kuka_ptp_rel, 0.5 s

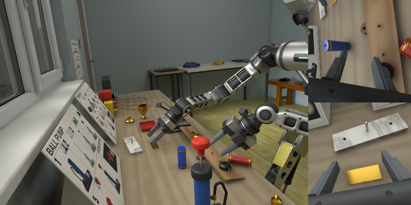R joints 36 34 -34 76 -164 52 39, 647 -339 41, 75 -16 -64, -21 -98 0, 80. L joints 45 22 -57 98 -136 57 -72, 511 -33 83, 45 -58 -68, -56 41 -72, 46. Torso joints 338. Base. Camera 994 579 463, -37 -90 -25, -91 40 -8

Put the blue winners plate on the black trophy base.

L: PTP_REL {A1 3.57, A2 4.20, A3 -5.75, A4 5.23, A5 0.83, A6 1.11, A7 -13.55}
L: GRIP(49.4)
